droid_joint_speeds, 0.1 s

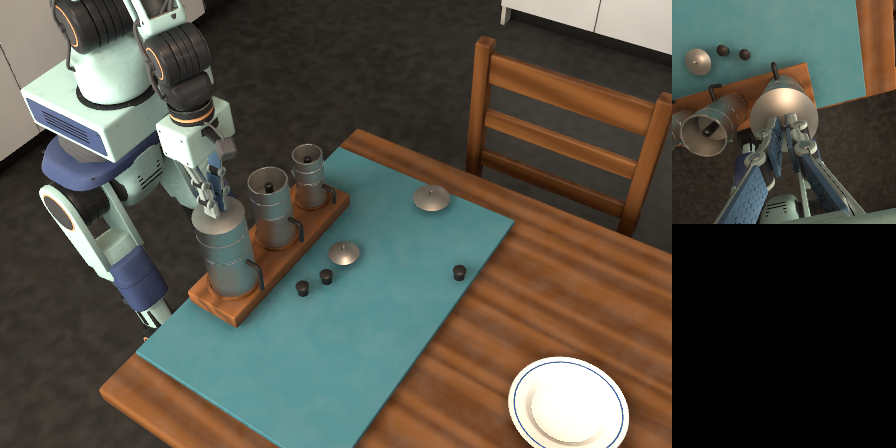R joints 14 10 -5 132 1 38 -19, 348 -108 240, 0 -1 -100, -1 -100 1, 7. Torso joints 410. Base. Camera 1032 -655 1090, -43 53 -74, 82 57 -7

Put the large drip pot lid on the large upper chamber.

[0.00, 0.02, 0.00, -0.01, 0.01, 0.00, -0.01, 0.85, 0.000, 0.000, 0.000, 0.00]
